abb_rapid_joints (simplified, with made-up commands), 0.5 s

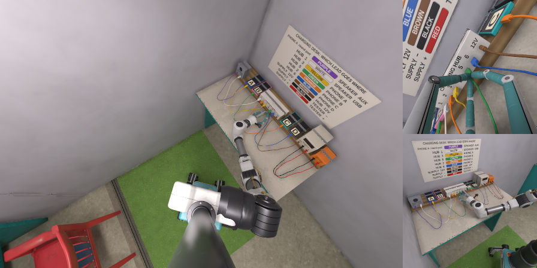R joints 22 8 -30 57 -68 -63 -77, 725 -327 57, 70 -68 -20, -14 14 -98, 2, tips 0 -3 200, 8 5 199, -7 5 200. Torso joints 488. Base. Camera 30 9 1142, 35 9 -93, 24 -97 0
MoveAbsJ [21.7,7.9,-30.2,56.9,-67.7,-63.2,-76.5], v10, fine, tool0;
g_MoveTo 1.5;
Set_thumb [0.0,-2.8,200.4];
Set_index [8.2,5.2,199.4];
Set_middle [-7.3,5.3,199.7];
Set_torso [488.0];
Set_base [0.0,0.0,0.0];

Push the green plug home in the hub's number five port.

MoveAbsJ [22.5,8.1,-30.0,56.0,-67.2,-62.5,-76.6], v10, fine, tool0;
g_MoveTo 19.5;
Set_thumb [0.0,13.9,192.1];
Set_index [-14.0,-8.5,189.2];
Set_middle [14.3,-8.2,189.5];
Set_base [0.1,0.0,0.0];
